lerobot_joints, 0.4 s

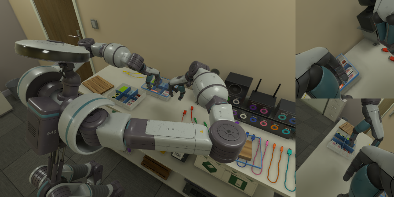R joints 118 65 -88 109 119 -67 -53, 630 -238 205, 1 0 -100, -1 100 0, 20, tips 22 29 153, 23 86 154, 9 54 93. L joints 117 31 -87 123 54 -89 85, 632 -51 204, 0 -1 -100, -99 12 0, 36, tips 22 -30 153, 30 -86 154, 6 -86 154. Torso joints 429. Base. Camera -139 -682 943, 57 51 -65, 63 -77 -5
{"right_j1.pos": 118.0, "right_j2.pos": 65.3, "right_j3.pos": -88.1, "right_j4.pos": 108.8, "right_j5.pos": 119.0, "right_j6.pos": -67.3, "right_j7.pos": -52.6, "right_grip.pos": 17, "right_thumb_x.pos": 21.5, "right_thumb_y.pos": 29.4, "right_thumb_z.pos": 153.2, "right_index_x.pos": 22.6, "right_index_y.pos": 86.1, "right_index_z.pos": 154.5, "right_middle_x.pos": 8.8, "right_middle_y.pos": 54.4, "right_middle_z.pos": 93.1, "left_j1.pos": 117.3, "left_j2.pos": 31.0, "left_j3.pos": -87.2, "left_j4.pos": 123.3, "left_j5.pos": 54.1, "left_j6.pos": -89.0, "left_j7.pos": 85.3, "left_grip.pos": 30, "left_thumb_x.pos": 21.6, "left_thumb_y.pos": -29.8, "left_thumb_z.pos": 153.1, "left_index_x.pos": 29.9, "left_index_y.pos": -86.3, "left_index_z.pos": 154.5, "left_middle_x.pos": 5.6, "left_middle_y.pos": -86.2, "left_middle_z.pos": 154.4, "t1.pos": 429.3, "forward.pos": 0.0, "left.pos": 0.0, "turn_left.pos": 0.0}

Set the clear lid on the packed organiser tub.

{"right_j1.pos": 118.1, "right_j2.pos": 65.3, "right_j3.pos": -88.1, "right_j4.pos": 108.9, "right_j5.pos": 119.0, "right_j6.pos": -67.3, "right_j7.pos": -52.5, "right_grip.pos": 17, "right_thumb_x.pos": 21.4, "right_thumb_y.pos": 29.8, "right_thumb_z.pos": 152.9, "right_index_x.pos": 22.5, "right_index_y.pos": 85.7, "right_index_z.pos": 154.6, "right_middle_x.pos": 8.3, "right_middle_y.pos": 54.3, "right_middle_z.pos": 93.2, "left_j1.pos": 117.2, "left_j2.pos": 31.1, "left_j3.pos": -87.2, "left_j4.pos": 123.4, "left_j5.pos": 54.0, "left_j6.pos": -89.0, "left_j7.pos": 85.3, "left_grip.pos": 30, "left_thumb_x.pos": 21.7, "left_thumb_y.pos": -30.0, "left_thumb_z.pos": 153.1, "left_index_x.pos": 29.9, "left_index_y.pos": -86.4, "left_index_z.pos": 154.4, "left_middle_x.pos": 5.7, "left_middle_y.pos": -86.3, "left_middle_z.pos": 154.4, "t1.pos": 429.3, "forward.pos": 18.9, "left.pos": -0.3, "turn_left.pos": -13.2}
